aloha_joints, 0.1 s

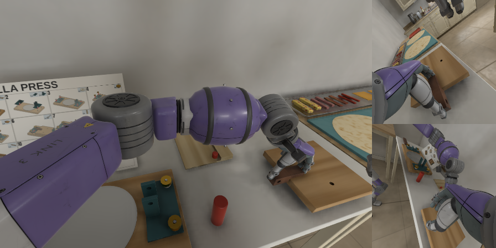R joints 132 79 -95 102 124 -75 -53, 442 -301 182, 0 0 -100, 26 97 0, 36, tips 15 21 124, 24 72 126, 6 72 125, -10 40 66. L joints 111 4 -90 74 75 -51 15, 542 -176 60, 0 0 -100, -51 86 0, 88, tips 14 5 125, 24 -97 125, 7 -98 125, -10 -42 56. Torso joints 410. Base. Camera 178 22 445, 78 20 -59, 25 -97 0
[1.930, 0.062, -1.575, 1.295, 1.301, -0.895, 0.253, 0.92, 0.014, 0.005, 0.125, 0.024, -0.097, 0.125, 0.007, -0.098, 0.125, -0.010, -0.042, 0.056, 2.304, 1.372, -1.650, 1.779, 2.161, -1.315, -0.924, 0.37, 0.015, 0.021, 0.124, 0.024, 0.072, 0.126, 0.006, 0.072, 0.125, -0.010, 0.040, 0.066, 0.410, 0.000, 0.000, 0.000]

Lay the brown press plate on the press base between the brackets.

[1.902, 0.064, -1.538, 1.299, 1.269, -0.919, 0.244, 0.76, 0.017, -0.048, 0.122, 0.022, -0.068, 0.125, 0.006, -0.072, 0.122, -0.010, -0.043, 0.056, 2.305, 1.372, -1.650, 1.780, 2.161, -1.315, -0.923, 0.37, 0.014, 0.021, 0.125, 0.024, 0.072, 0.126, 0.006, 0.072, 0.125, -0.010, 0.040, 0.066, 0.410, 0.000, 0.000, 0.000]
